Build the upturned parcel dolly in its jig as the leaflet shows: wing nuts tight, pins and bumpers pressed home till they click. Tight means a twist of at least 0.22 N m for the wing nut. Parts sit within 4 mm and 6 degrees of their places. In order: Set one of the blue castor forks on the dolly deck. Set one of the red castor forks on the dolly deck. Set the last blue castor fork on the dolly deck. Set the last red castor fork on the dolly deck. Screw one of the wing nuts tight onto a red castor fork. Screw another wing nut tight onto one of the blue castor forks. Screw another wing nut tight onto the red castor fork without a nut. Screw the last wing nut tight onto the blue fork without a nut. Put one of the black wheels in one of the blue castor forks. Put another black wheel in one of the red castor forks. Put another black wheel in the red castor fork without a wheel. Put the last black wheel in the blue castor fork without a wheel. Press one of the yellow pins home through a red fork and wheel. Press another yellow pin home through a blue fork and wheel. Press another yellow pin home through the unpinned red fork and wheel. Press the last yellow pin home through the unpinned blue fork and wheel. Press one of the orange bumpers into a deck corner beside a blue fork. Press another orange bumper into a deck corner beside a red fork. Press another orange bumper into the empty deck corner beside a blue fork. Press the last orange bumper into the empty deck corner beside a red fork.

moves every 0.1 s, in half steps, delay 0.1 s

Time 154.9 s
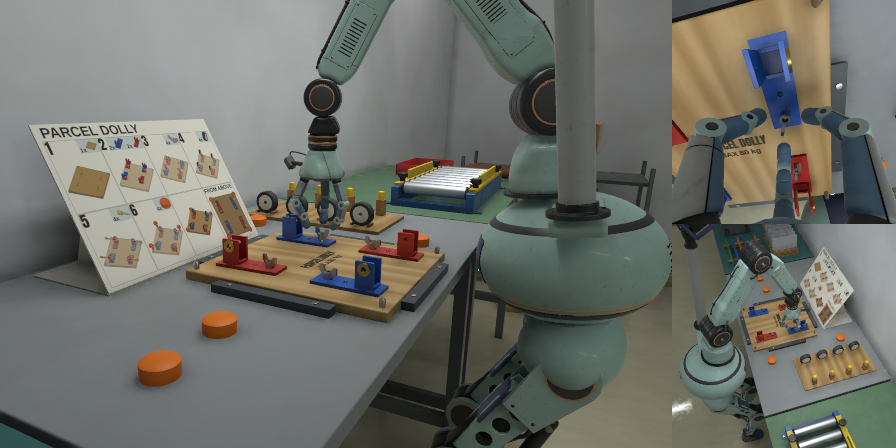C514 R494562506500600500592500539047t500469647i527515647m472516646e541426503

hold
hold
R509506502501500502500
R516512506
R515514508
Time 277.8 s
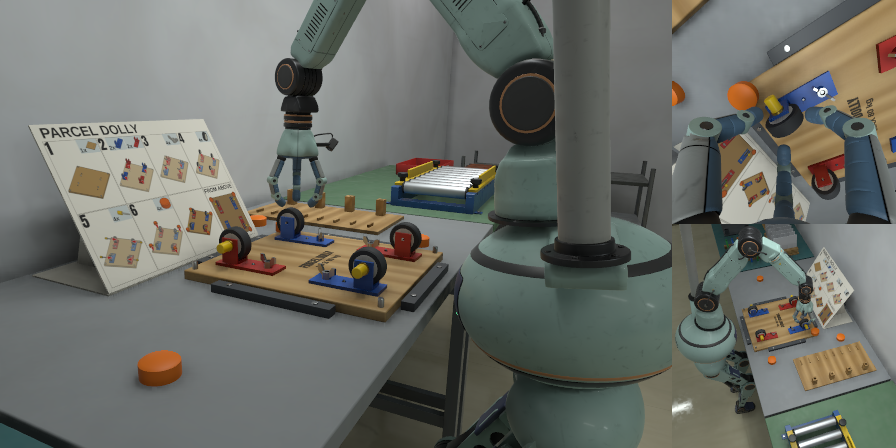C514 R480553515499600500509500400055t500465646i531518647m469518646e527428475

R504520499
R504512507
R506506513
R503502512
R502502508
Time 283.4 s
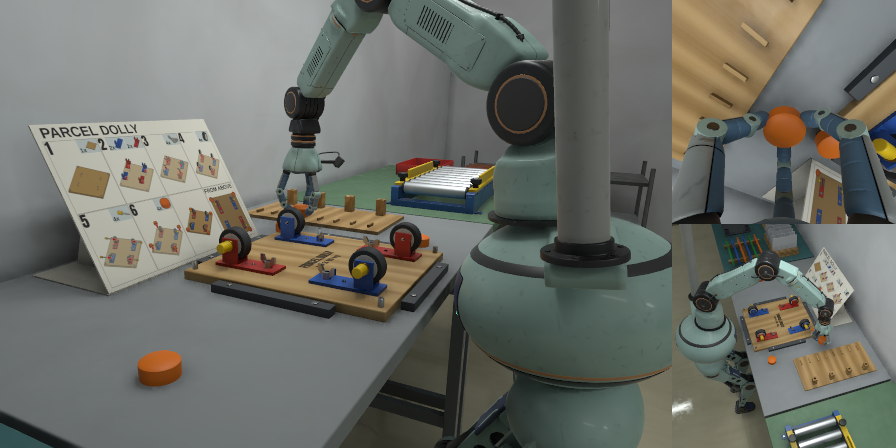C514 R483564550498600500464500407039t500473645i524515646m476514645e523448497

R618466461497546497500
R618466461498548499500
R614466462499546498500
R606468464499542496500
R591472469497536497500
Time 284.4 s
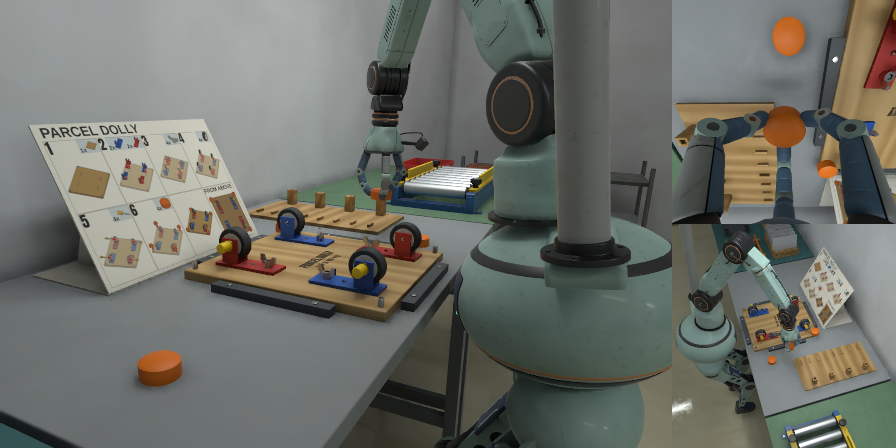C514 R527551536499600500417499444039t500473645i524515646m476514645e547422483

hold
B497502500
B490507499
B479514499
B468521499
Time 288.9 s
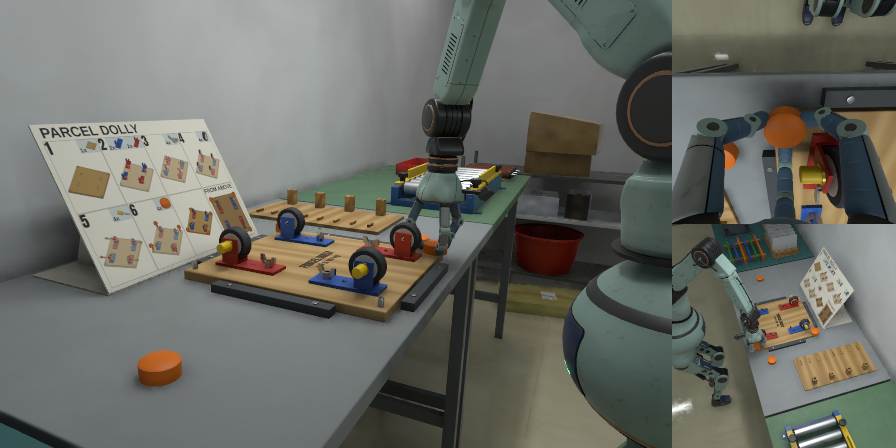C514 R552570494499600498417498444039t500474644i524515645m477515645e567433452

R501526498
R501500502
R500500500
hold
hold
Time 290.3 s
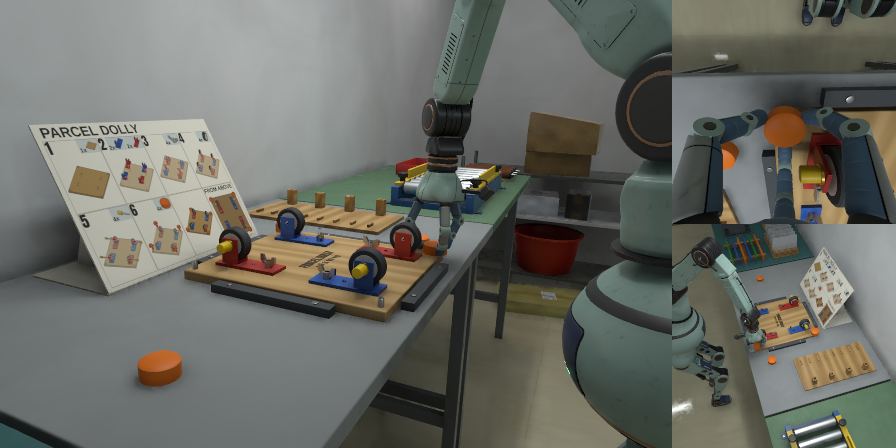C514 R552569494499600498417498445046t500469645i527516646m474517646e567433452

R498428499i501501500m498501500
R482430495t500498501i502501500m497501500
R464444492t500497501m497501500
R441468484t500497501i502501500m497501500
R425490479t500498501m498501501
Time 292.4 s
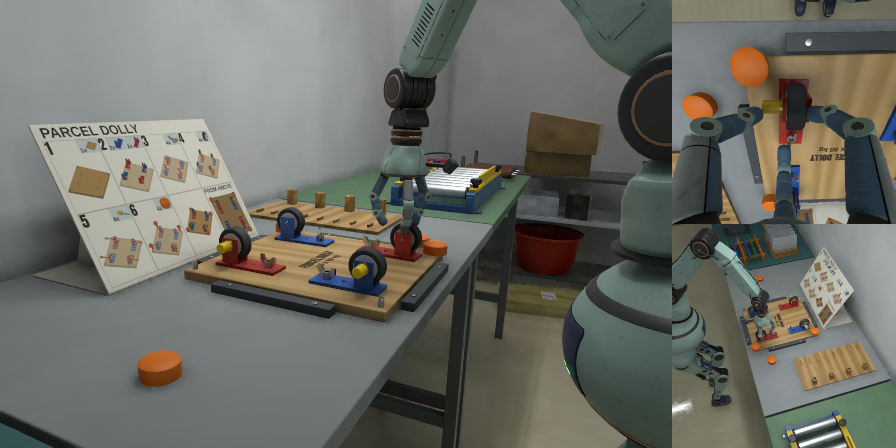C514 R533557491499600498417498445056t500465647i532518647m469518647e562429443

R504478507i499500499
R511478524
R519490542t500496500i503502500m497501500
R528510560i503502500
R535528577502498499500t500497500
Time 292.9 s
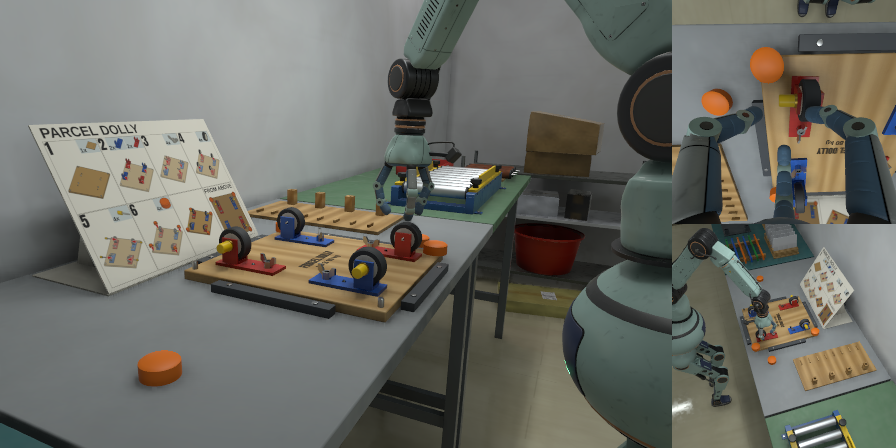C514 R536553497499600498417498445058t500463647i532519647m468519647e564428443

R540542586
R540546586
R535544577502500499500
R528534560504500499500
R518522540
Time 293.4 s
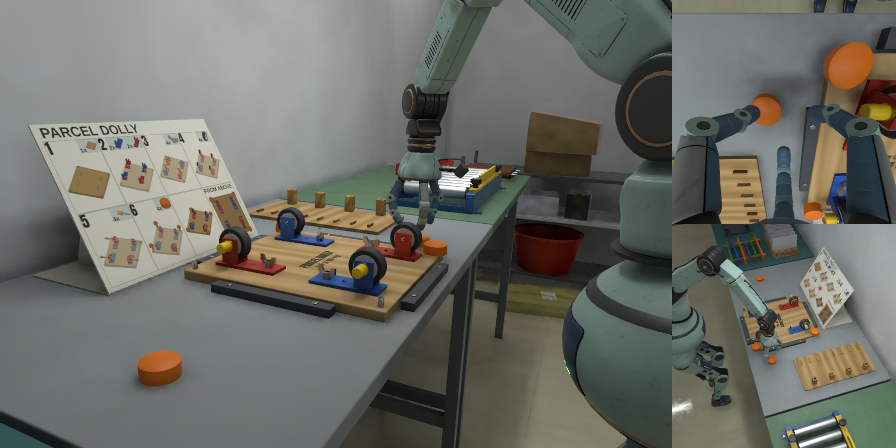C514 R546564519500600499417499444062t500461647i534520647m466519647e567440459

R511512524
hold
hold
hold
hold
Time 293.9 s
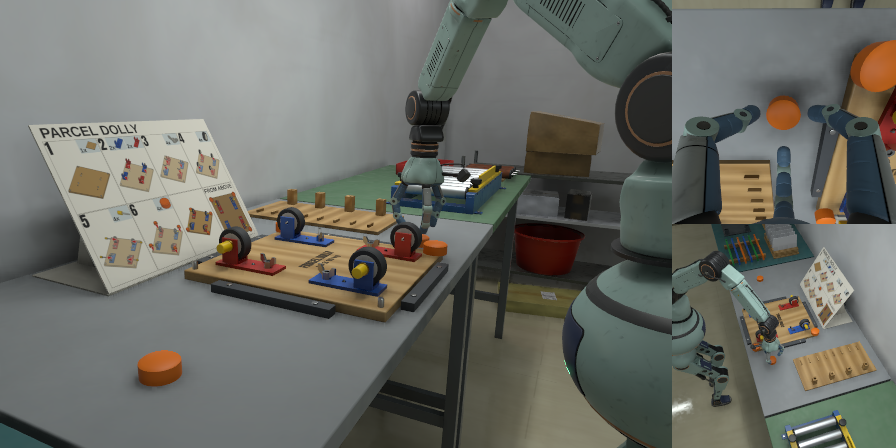C514 R548566523500600500417500444062t500461647i534520647m466519647e568444463

hold
R500506500
R498512501
R498520501
R500528500t500505500i496497500m505498500
R502528499
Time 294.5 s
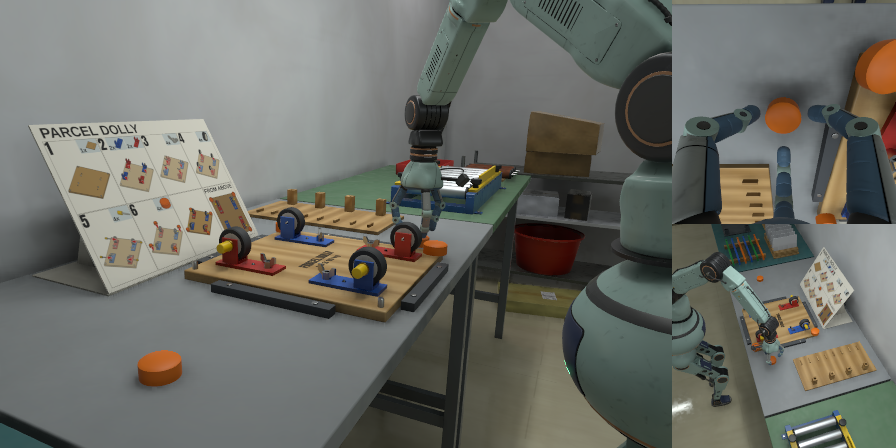C514 R548569523500600500417500444062t500461647i534520647m466519647e567445464

R500522500t500505500i496497500m505497500
R500516500t500505500i496498500m505497500
R500508500t500505500i496498500m504497500
Rt500505500i496498500m505497500
R500502500t500505500i496498500m505497500
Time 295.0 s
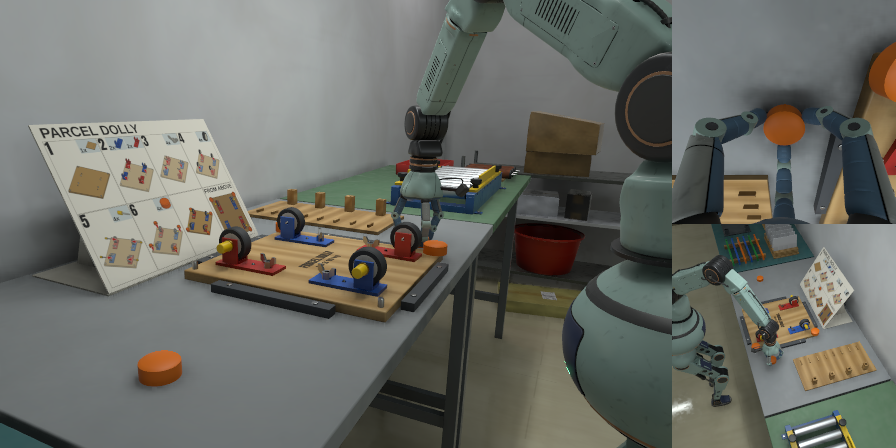C514 R548574523500600500417500444046t500469647i528516647m473515647e566448466

Rt500507498i491495497m509495497
Rt500522490i472484485m528484484
Rt500535480i458476469m541476468
Rt500538476i455474463m544474462
R500496500t500537477m543474463
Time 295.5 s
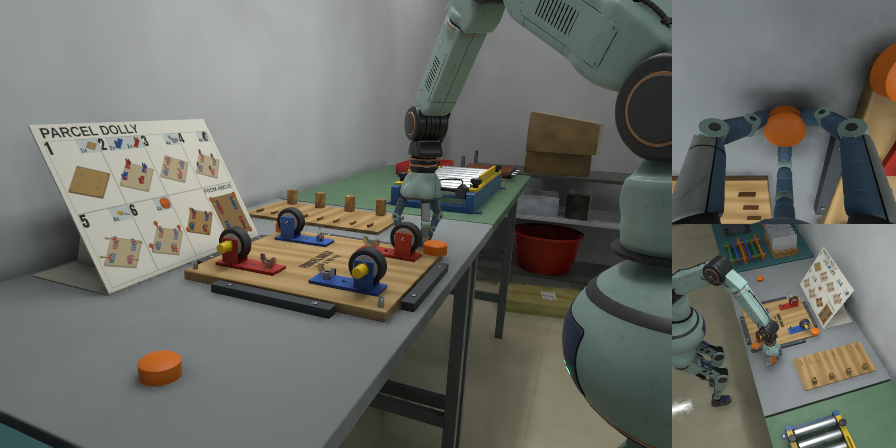C514 R548574523500600500417500444040t500473646i525515646m477515646e566449466

R498486499
R496474493t500535478m542473464
R485456479500498500500
R475442459500496500500
R461436439500494500500
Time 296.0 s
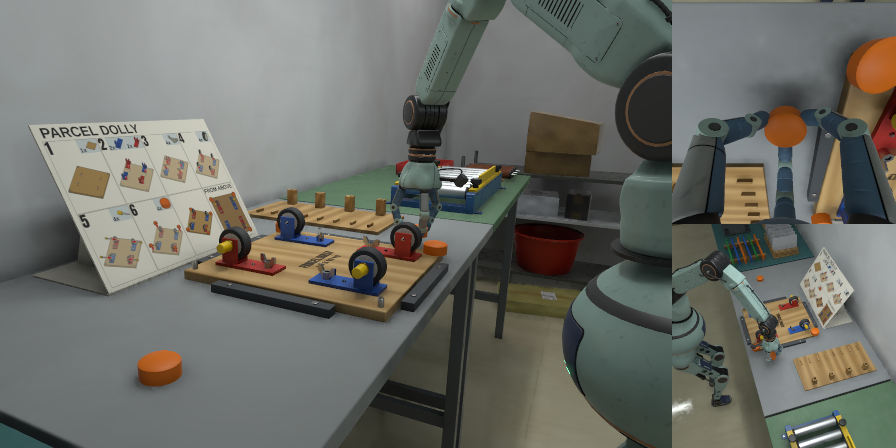C514 R546566520500600500418500443039t500474645i525515646m477515645e566444462

R449436419500492500500
R442440409498490499500
R438442404498492499500
R441448401498492501500
R445452393498492501500
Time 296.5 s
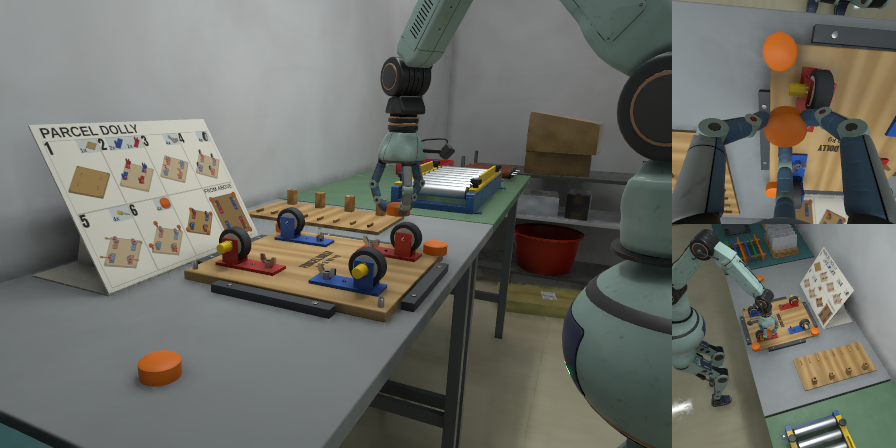C514 R531550496500600500422500437039t500474645i525515646m477515645e563429444

R459466389498492501500
R467478381498490501500
R478490377498492501500
R485496373498492501500
R489500372498492501500
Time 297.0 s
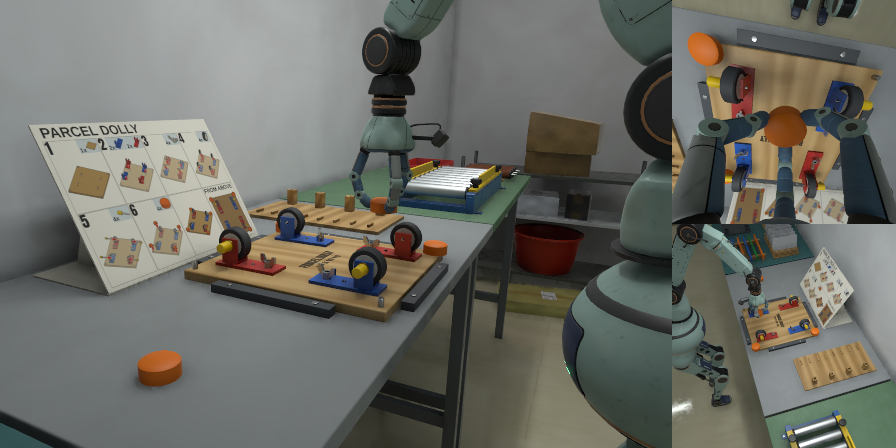C514 R522543464500600500428500431040t500474645i525515646m477515645e565418424

R489500372498492501500
R488504374498492499500
R490510382498492499500
R490522405498492501500
R494528431498494501500
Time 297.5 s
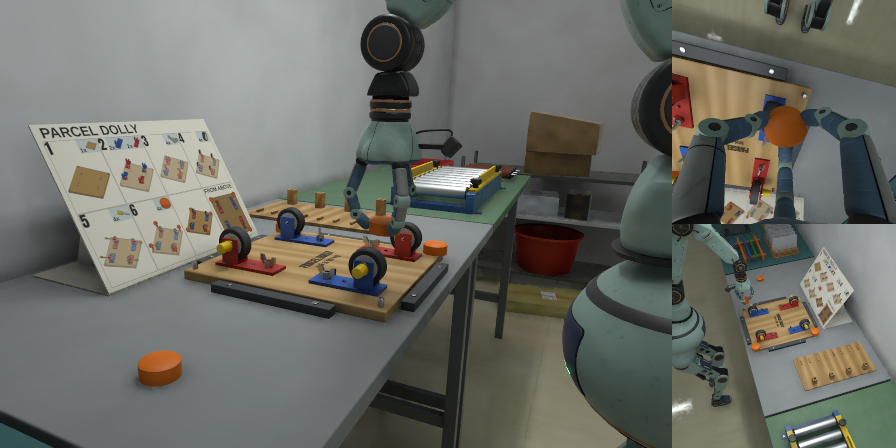C514 R519544431500600501433501426040t500474645i525515646m477515645e568413410

R496530457498496501500t500535479i455475464m542472464
R499526482
R499516496
hold
hold
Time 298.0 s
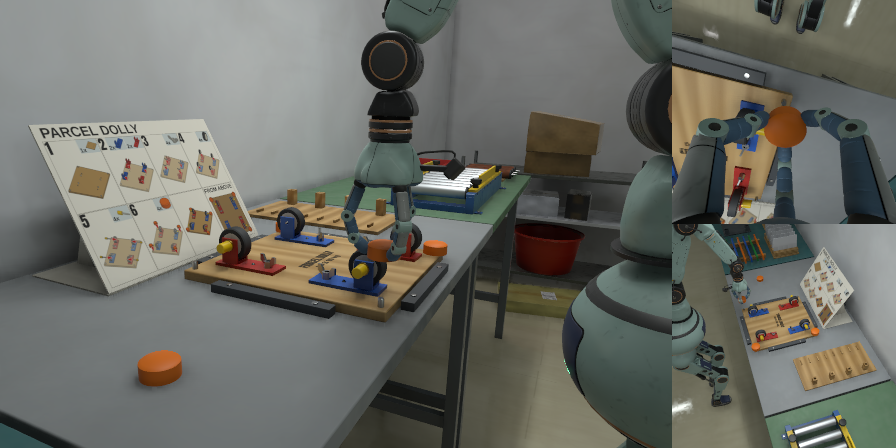C514 R519550423500600500435500424039t500474645i525515646m476515646e563414409

hold
hold
R500512500
R499528502
R499548504
R499562504500498500500
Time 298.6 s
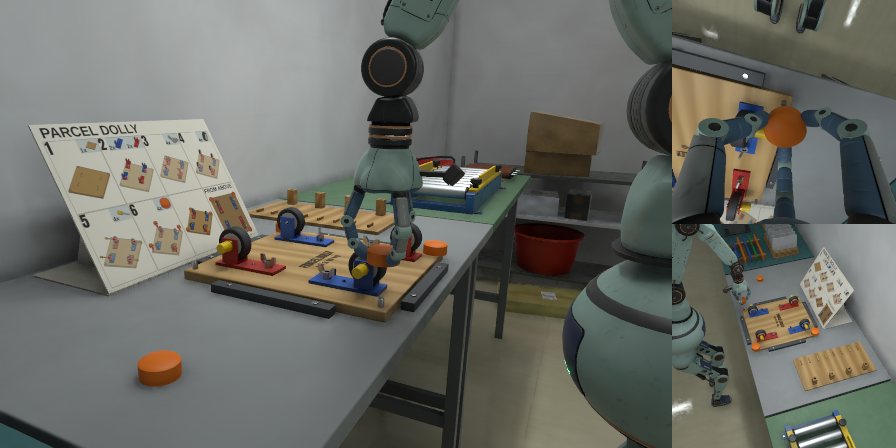C514 R518553423500600500435500424039t500474645i525515646m476515646e561416410

R501558502
R500544500
R502530499500500500500
R500520500
R500514500
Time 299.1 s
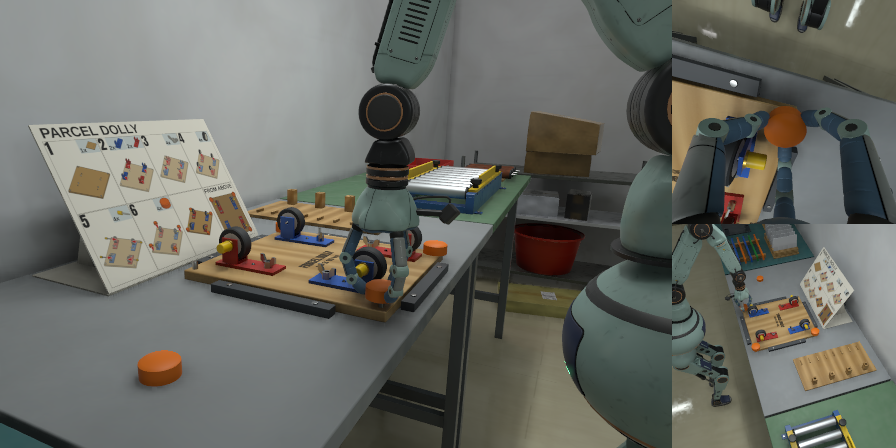C514 R518567424500600500436500423039t500474645i525515646m476515646e549423415

R500508500
hold
hold
R500502500
R500504500
R500508500
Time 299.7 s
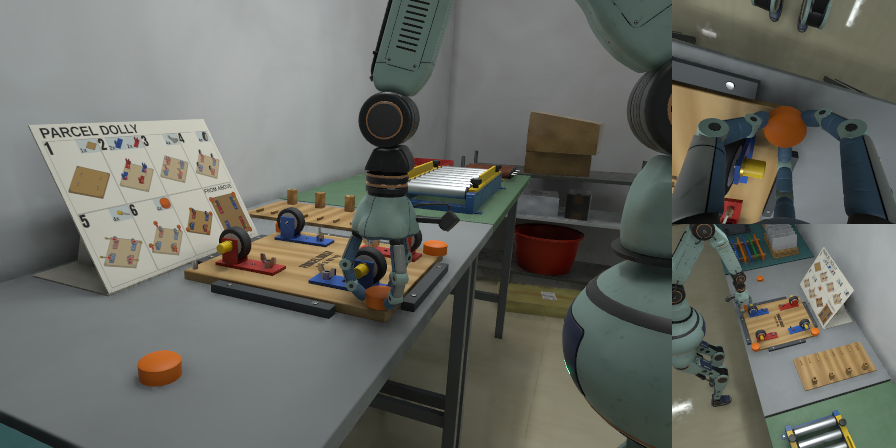C514 R518569424500600500436500424039t500474645i525515646m476515646e547425415

R500510500
R500510500
R502514499
R502518501
R502522501t500535478i457474465m543474464
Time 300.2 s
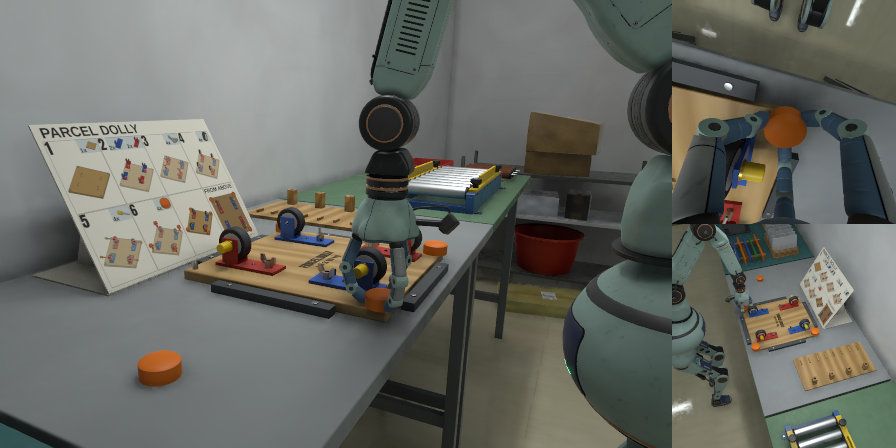C514 R518570424500600500436500424039t500474645i524515645m476515645e547425416

R500526500
R498500501
hold
R501502502
hold
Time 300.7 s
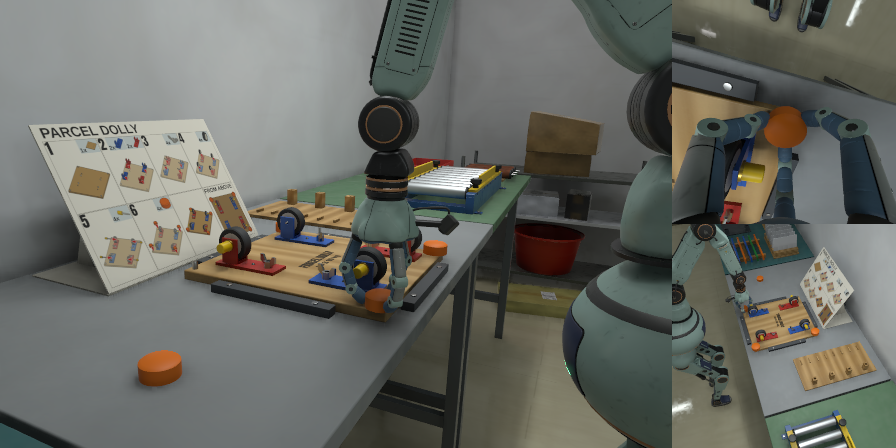C514 R518570424500600500435500424039t500474644i525515645m477515645e547426416

hold
hold
R500500500
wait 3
Rt500534480i458475467m541475466
Rt500517493i477486489m523486489
Rt500499500i500500501m500500501
Rt500498500i501501500m498501500
R501500502t500496500i503502500m497502500
R500490500
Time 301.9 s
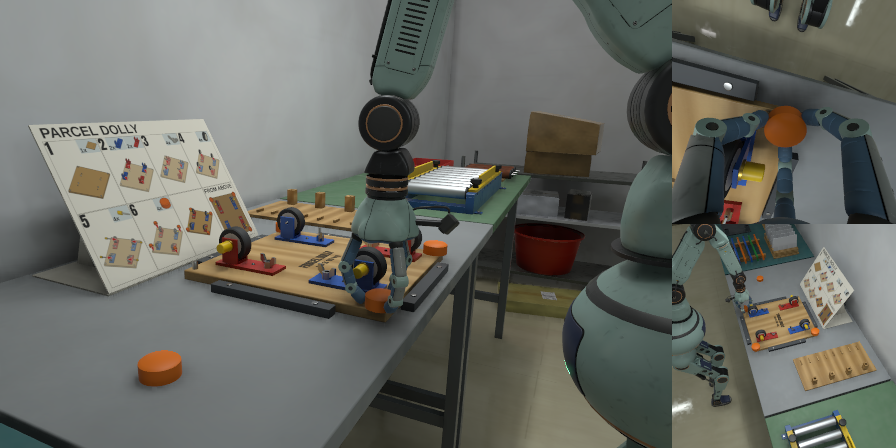C514 R518570424500600500436500424044t500471645i527516646m475516646e547425416

R500472500
R502446499m499500500
R501430502t500499500i501500500m498501500
R493430512t500497501i502500500m497501500
R487442527t500496501
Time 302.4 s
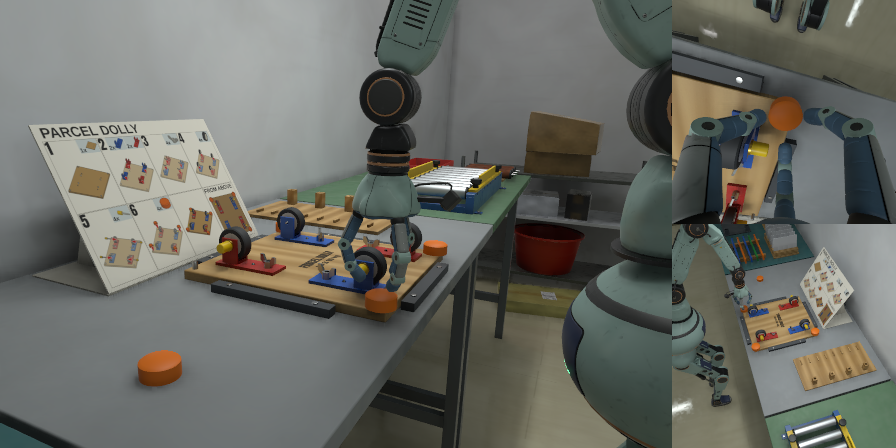C514 R518559424500600500436500424049t500469645i529518646m472518646e556419412

R477466549t500497501m498500500
R472486567t500498501
R475506564m499500501
R480518546
R487524525
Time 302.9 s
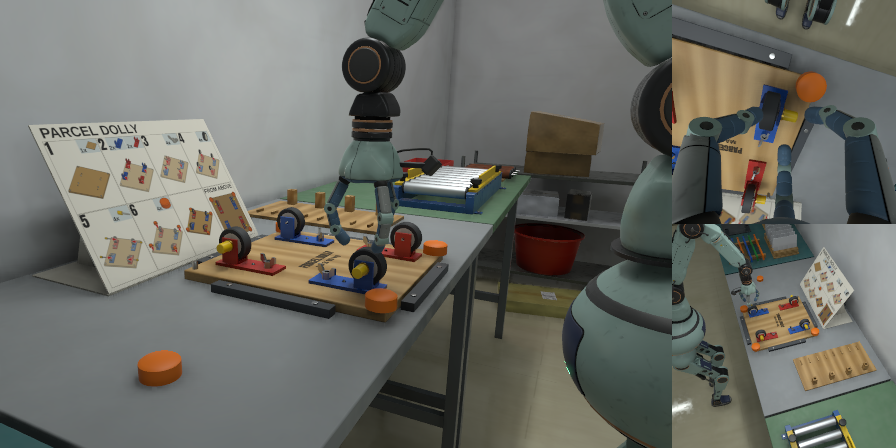C514 R513552437500600499436500424055t500464646i530518646m470518646e558418416

R493524506
R496516493
R495508489
R495502489
R498500492
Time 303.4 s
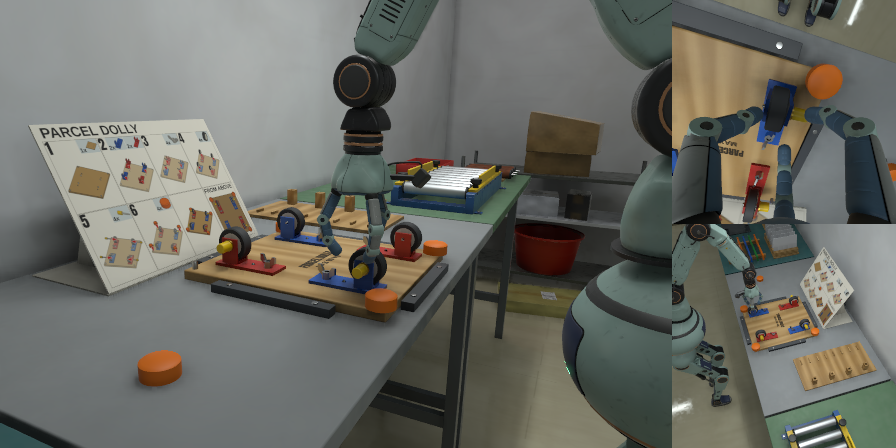C514 R510556439500600500436500424055t500464647i530518646m469518647e554422418

R499500496
hold
hold
hold
R500498500
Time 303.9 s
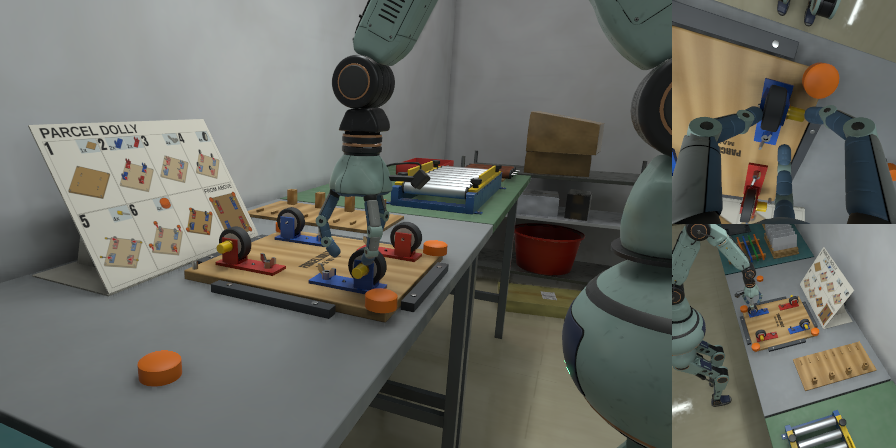C514 R510556438500600500436500424055t500464647i530518646m469518647e554421418

R501494502
R501484502
R499472498t500497500i503502501m497501500
R488464489
R474462476
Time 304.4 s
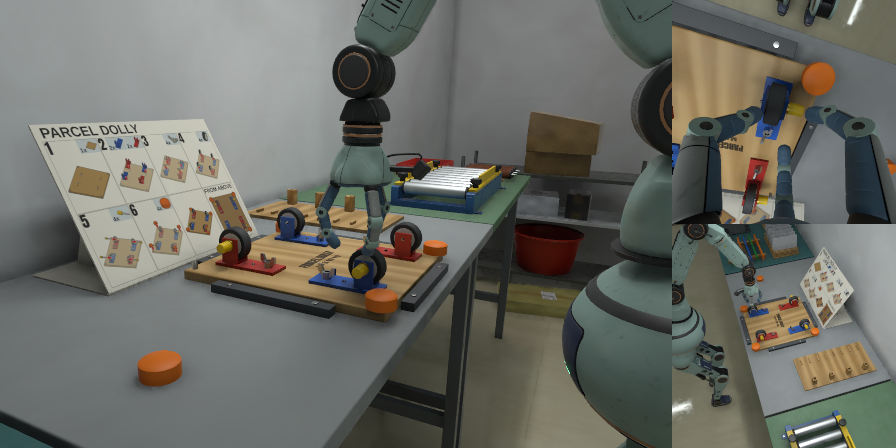C514 R510552438500600500436500424058t500463647i532518647m468519647e556420417

R454476457
R436494440
R421514425
R415528419
R413534417
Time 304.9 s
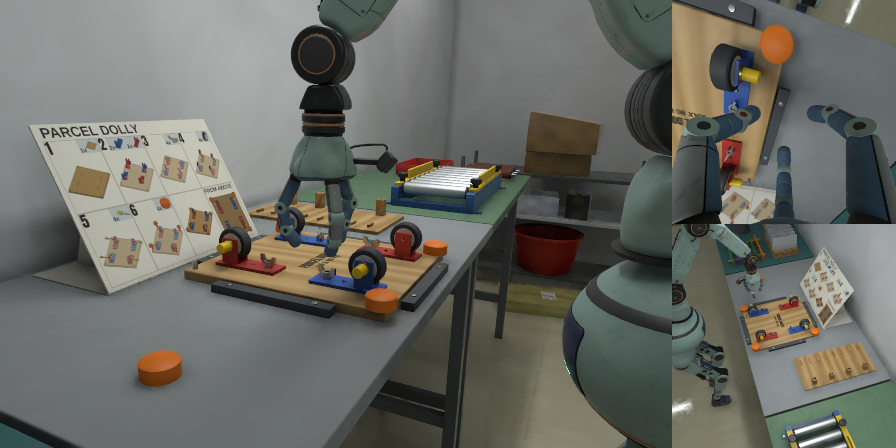C514 R494550422501600500436501424061t500461647i533519647m466519647e552421411

R412534416
R410534414
R410534416
R412534416
R412534416
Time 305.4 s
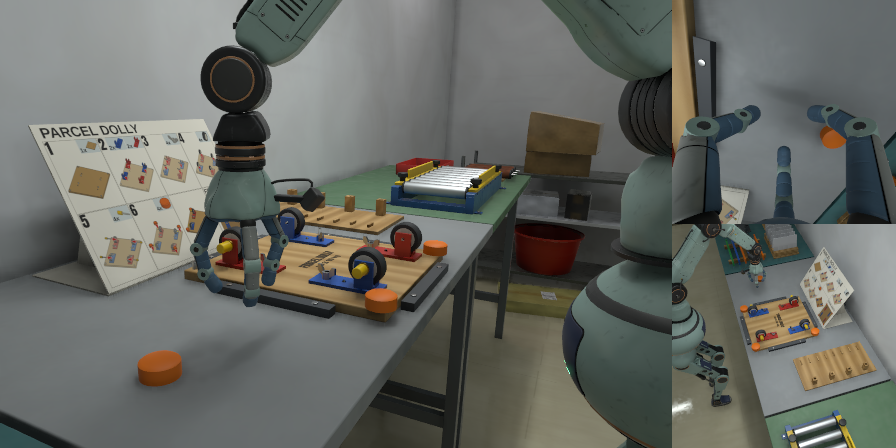C514 R470559399501600500435501424061t500461647i533519647m466519647e534434402

R421530425
R431526435
R451520454
R471512473501502502500
R486504488
